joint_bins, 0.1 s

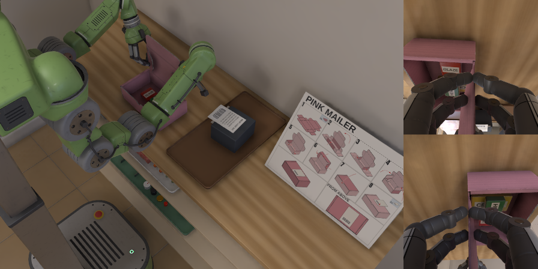R joints -3 5 47 64 149 147 -44, 542 -65 978, 0 43 -90, -100 1 1, 0, tips 19 -11 142, 18 5 140, -18 10 142, -18 -10 141. L joints 5 -2 69 40 153 140 -51, 544 128 979, -1 -43 -90, 100 -1 -1, 0, tips 18 9 142, 18 -5 140, -18 -10 143, -18 12 142. Torso joints 760. Base. Camera -137 -885 2110, 42 44 -80, 72 -69 0

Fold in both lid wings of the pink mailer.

127 128 128 128 128 127 129 0 128 131 127 128 125 128 128 125 127 128 131 127 127 128 128 129 128 128 129 0 128 127 128 128 129 128 128 129 128 128 127 128 128 128 128 128
